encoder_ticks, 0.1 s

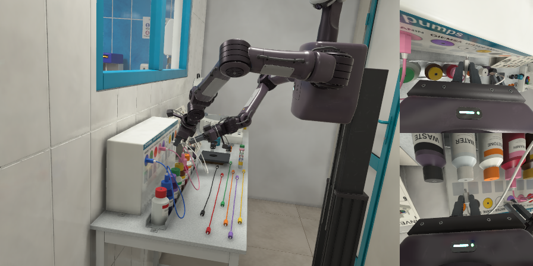R joints 66 62 -120 105 31 -27 76, 560 -224 174, 87 24 -43, -26 97 1, 14. L joints 94 16 -123 84 -23 -8 -15, 600 -61 207, 42 -46 -78, -2 -87 50, 14. Torso joints 864. Base. Camera 330 1217 555, 13 -97 -22, -99 -15 8
2797,2755,681,3244,2406,1738,2917,14,3120,2225,653,3005,1782,1958,1876,14,864,0,0,2048

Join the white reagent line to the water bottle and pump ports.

2797,2755,681,3245,2405,1738,2917,0,3120,2226,653,3004,1782,1959,1876,0,864,0,0,2048
